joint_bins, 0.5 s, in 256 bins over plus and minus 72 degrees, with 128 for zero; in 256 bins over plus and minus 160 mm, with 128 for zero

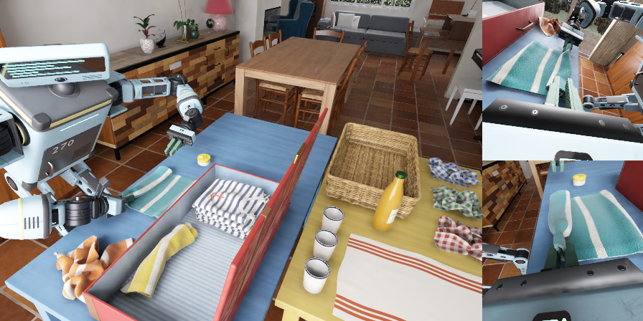R joints 115 56 -101 113 -34 31 -86, 464 -86 29, -1 91 -41, 99 5 9, 9. L joints 117 69 -94 114 -28 42 -74, 466 158 94, 3 -94 -35, -99 -7 10, 13. Torso joints 287. Base. Camera 1166 -675 740, -35 77 -54, 90 44 4

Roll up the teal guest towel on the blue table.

128 128 128 128 128 128 128 11 127 128 129 128 117 132 114 29 128 128 128 128
